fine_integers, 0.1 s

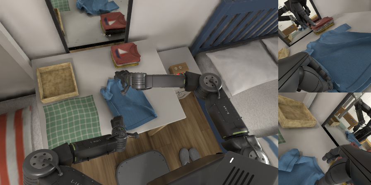R 600 54 927, 1 1 -100, 95 32 1, 66, tips 13 0 105, 20 78 106, 5 80 105, -9 34 56, -18 32 50. L 405 107 844, 2 -20 -98, -99 10 -4, 0, tips 12 -29 105, 14 -41 105, 5 -38 53, -8 -36 47, -18 -35 43. Base. Camera 230 221 1748, 32 -27 -91, -36 -92 15
60005,5404,92666,18344,25473,249,6619,1273,12,10450,1991,7790,10637,523,7991,10526,-860,3353,5557,-1775,3246,5007,40469,10737,84374,20093,-22414,2547,0,1208,-2898,10534,1431,-4087,10481,537,-3769,5280,-814,-3605,4682,-1830,-3498,4288,0,0,0

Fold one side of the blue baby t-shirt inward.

60544,7217,92087,17840,25944,1051,5519,1273,512,10450,1991,7090,10537,523,6991,10526,-866,3368,5541,-1740,3240,4981,40473,10746,84370,20090,-22412,2548,0,1511,-5208,9631,1860,-2089,9487,539,-3750,5303,-819,-3617,4655,-1787,-3425,4302,1,-5,0
